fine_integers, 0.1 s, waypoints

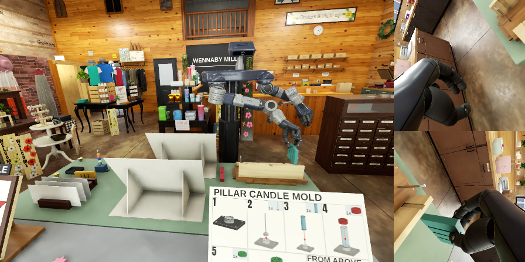R 639 -23 1065, 49 -27 -83, 41 91 -6, 10, tips 15 32 125, 24 58 125, 6 56 125, -11 43 56, -22 42 51. L 439 271 1099, 10 32 -94, -95 30 0, 24, tips 15 -27 124, 24 -66 125, 6 -66 125, -10 -40 66, -21 -39 60. Base. Camera 1339 -761 1446, -91 28 -30, 31 95 -3
63947,-2290,106525,5108,25141,-2380,984,1524,3209,12454,2413,5784,12521,620,5602,12528,-1054,4268,5630,-2199,4194,5092,43860,27071,109883,-16851,22929,2939,2404,1517,-2694,12399,2365,-6594,12519,619,-6602,12481,-1000,-4029,6631,-2133,-3851,6004,0,0,0

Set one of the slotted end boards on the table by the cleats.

67725,-6972,101980,5107,25134,-2383,0,1401,4013,12246,2371,5596,12446,598,5018,12260,-986,4186,5735,-2141,4154,5102,43845,27119,109822,-16942,22842,2960,2450,1531,-2780,12397,2361,-6593,12498,621,-6596,12484,-1009,-4026,6505,-2084,-3860,5942,0,7,6
